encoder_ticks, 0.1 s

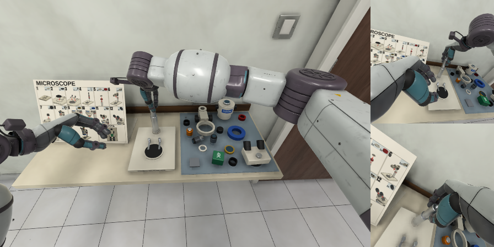R joints 113 17 -87 91 46 -83 79, 819 115 922, 0 0 -100, 100 -6 0, 14, tips 14 40 152, 35 76 154, 8 73 153. L joints 33 33 15 133 61 -81 48, 594 253 960, 11 -70 -70, -99 -15 0, 32, tips 21 -32 153, 33 -84 155, 9 -84 154. Torso joints 396. Base. Head -3 43. Camera 232 -4 1352, 73 -4 -68, -5 -100 0
3331,2236,1062,3080,2576,1098,2952,14,14,40,152,35,76,154,8,73,153,2424,2428,2220,3565,2743,1129,2589,32,21,-32,153,33,-84,155,9,-84,154,396,0,0,2048,2014,2535

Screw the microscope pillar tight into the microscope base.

3332,2234,1062,3078,2576,1095,2954,14,15,41,152,35,77,154,8,75,153,2424,2428,2220,3565,2743,1129,2589,32,21,-32,153,33,-84,155,9,-84,154,396,0,0,2048,2015,2535
